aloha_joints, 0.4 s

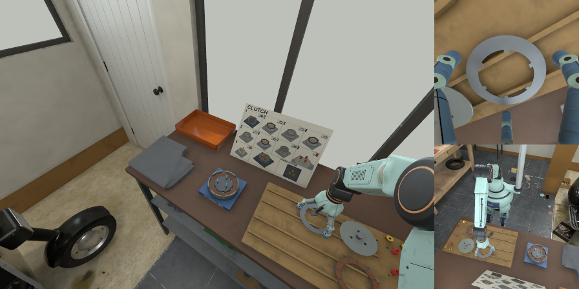R joints -10 51 89 -1 36 -23, 547 102 42, 0 0 -100, 83 56 0, 139, tips 0 -77 147, 67 39 147, -67 39 147. Torso joints 321. Base. Camera 36 256 776, 59 40 -70, 56 -83 0
[-0.178, 0.895, 1.553, -0.014, 0.625, -0.405, 0.98, 0.000, -0.077, 0.147, 0.067, 0.039, 0.147, -0.067, 0.039, 0.147, 0.321, 0.000, 0.000, 0.000]

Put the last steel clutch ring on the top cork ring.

[-0.177, 0.931, 1.540, -0.013, 0.600, -0.408, 0.98, 0.000, -0.078, 0.147, 0.067, 0.038, 0.147, -0.067, 0.038, 0.147, 0.321, 0.000, 0.000, 0.000]
